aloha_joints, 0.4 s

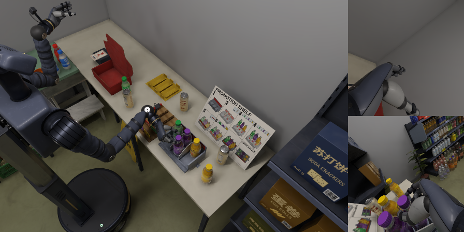R joints 15 -1 2 88 -74 -101 154, 479 -445 162, 45 -79 -42, -87 -50 1, 26, tips 15 19 124, 15 76 126, 6 44 72, -10 41 63, -21 39 57. L joints 41 24 9 134 8 -85 103, 546 331 606, 92 -40 5, -40 -92 -1, 96, tips 15 12 123, 21 -106 124, 4 -106 125, -13 -107 122, -28 -104 102. Torso joints 821. Base. Camera -70 -867 1272, 47 38 -80, 62 -78 -1
[0.710, 0.416, 0.155, 2.345, 0.148, -1.483, 1.795, 1.00, 0.015, 0.012, 0.123, 0.021, -0.106, 0.124, 0.004, -0.106, 0.125, -0.013, -0.107, 0.122, -0.028, -0.104, 0.102, 0.255, -0.010, 0.038, 1.544, -1.288, -1.769, 2.693, 0.27, 0.015, 0.019, 0.124, 0.015, 0.076, 0.126, 0.006, 0.044, 0.072, -0.010, 0.041, 0.063, -0.021, 0.039, 0.057, 0.821, 0.000, 0.000, 0.000]

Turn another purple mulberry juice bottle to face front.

[0.710, 0.416, 0.154, 2.345, 0.147, -1.483, 1.795, 1.00, 0.015, 0.012, 0.123, 0.021, -0.106, 0.124, 0.004, -0.106, 0.125, -0.013, -0.107, 0.122, -0.028, -0.104, 0.102, 0.120, 0.051, 0.000, 1.714, -1.186, -1.630, 2.608, 0.27, 0.015, 0.018, 0.124, 0.015, 0.076, 0.126, 0.006, 0.044, 0.074, -0.010, 0.041, 0.066, -0.021, 0.039, 0.059, 0.821, 0.000, 0.000, 0.000]
